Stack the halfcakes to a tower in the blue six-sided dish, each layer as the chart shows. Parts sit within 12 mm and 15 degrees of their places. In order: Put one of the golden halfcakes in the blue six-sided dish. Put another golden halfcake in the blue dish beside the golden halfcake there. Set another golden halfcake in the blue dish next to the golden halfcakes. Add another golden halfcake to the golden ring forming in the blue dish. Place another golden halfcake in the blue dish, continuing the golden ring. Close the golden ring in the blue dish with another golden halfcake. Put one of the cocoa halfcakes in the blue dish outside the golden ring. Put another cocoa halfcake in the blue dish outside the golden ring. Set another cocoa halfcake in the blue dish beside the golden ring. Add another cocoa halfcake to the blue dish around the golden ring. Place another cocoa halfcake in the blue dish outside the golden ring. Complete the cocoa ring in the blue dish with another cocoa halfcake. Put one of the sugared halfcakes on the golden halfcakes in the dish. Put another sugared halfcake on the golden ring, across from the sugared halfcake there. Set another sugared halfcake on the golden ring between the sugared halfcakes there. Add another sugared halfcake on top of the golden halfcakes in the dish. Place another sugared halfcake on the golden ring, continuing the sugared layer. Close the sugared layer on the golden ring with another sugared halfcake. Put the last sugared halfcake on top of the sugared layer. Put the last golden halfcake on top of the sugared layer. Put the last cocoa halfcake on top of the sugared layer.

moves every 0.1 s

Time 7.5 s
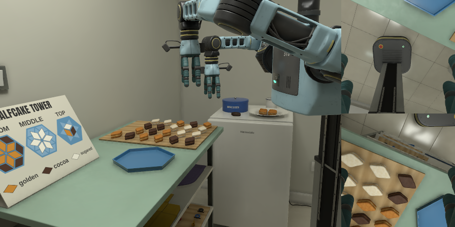C512 R547546564500600500501500400111t519434631i519566631m481566631r481434631e617492594 L517523485500600500498500600112t519566631i519434631m481434631r481566631e541478413

R501499499 L501499499
B502495504
B507484514
L501500500 B514471526
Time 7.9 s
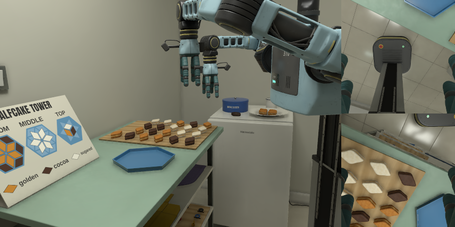C512 R543546565500600501504501400111t519434631i519566631m481566631r481434631e614492597 L516523485500600501496499600112t519566631i519434631m481434631r481566631e541478414

B518464532
B517465531
B512475522
hold
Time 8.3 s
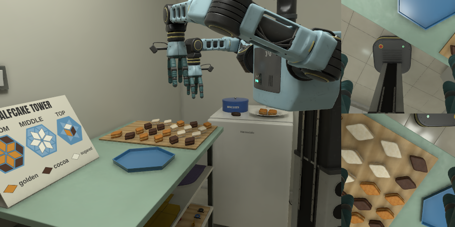C512 R527547575501600499511499401111t519434631i519566631m481566631r481434631e596492609 L506524493501600499488501599112t519566631i519434631m481434631r481566631e539478421

hold
hold
hold
hold
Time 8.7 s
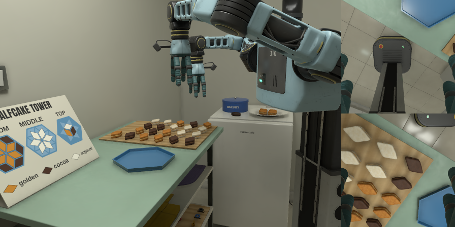C512 R530545571500600501511501401111t519434631i519566631m481566631r481434631e596492609 L509523489500600501488499599112t519566631i519434631m481434631r481566631e539478420

hold
hold
hold
hold
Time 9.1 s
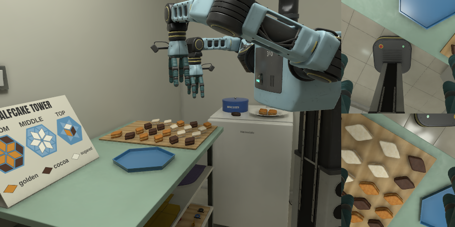C512 R529546573500600500511500401111t519434631i519566631m481566631r481434631e596492609 L508523491500600500488500599112t519566631i519434631m481434631r481566631e539478421

hold
hold
hold
hold
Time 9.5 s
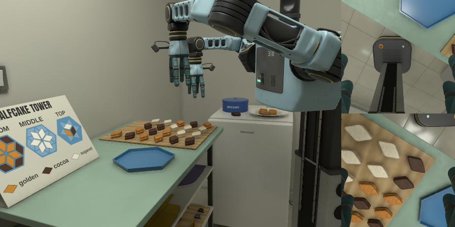C512 R529546572500600500511500401111t519434631i519566631m481566631r481434631e596492609 L508523491500600500488500599112t519566631i519434631m481434631r481566631e539478421

R501500499 L501501499
R502505498e499507500 L502505498e500507500
R502514498e499516500 L502514498e500516501
R502524499e499524500 L502524499e500525501
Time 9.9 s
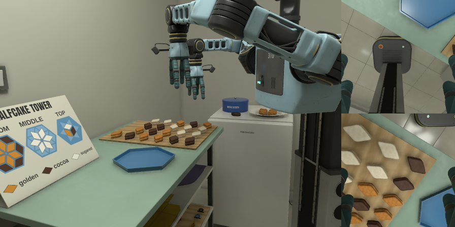C512 R529549572500600500511500401111t519434631i519566631m481566631r481434631e596493609 L508526491500600500488500599112t519566631i519434631m481434631r481566631e539480421

R501530500e500528500 L501530499e499529501
R501531500e499528500 L501532499e499530500
R501527499e499528500 L501528499e500528500
R502519499e499525500 L502519499e501523501
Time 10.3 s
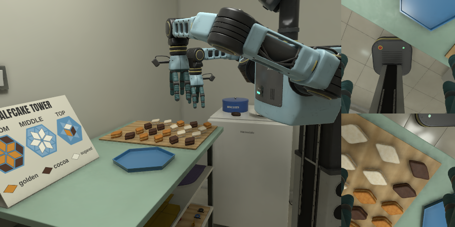C512 R529559572500600500511500401111t519434631i519566631m481566631r481434631e596502609 L508536491500600500488500599112t519566631i519434631m481434631r481566631e538489421

Re499516500
R501503499 L502503499
hold
hold
hold
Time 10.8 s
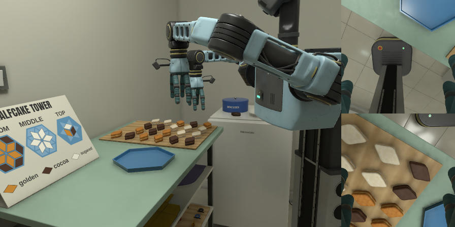C512 R529561572500600500511500401111t519434631i519566631m481566631r481434631e596506609 L508538491500600500488500599112t519566631i519434631m481434631r481566631e539493421

hold
hold
R496499501501500503500
R486497505502500508500
R472494511504500515500
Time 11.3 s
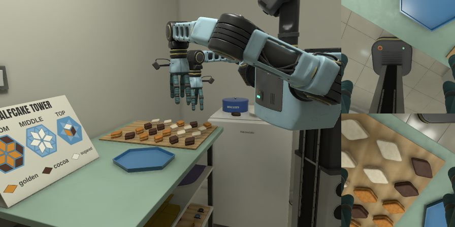C512 R527560573496600501511502401111t519434631i519566631m481566631r481434631e596506609 L508538491500600500488500599112t519566631i519434631m481434631r481566631e538493421

R457489517507499523500
R443481524510498531500e503496499
R431469530513496539500e504494498
R423454535517493545500e505494498
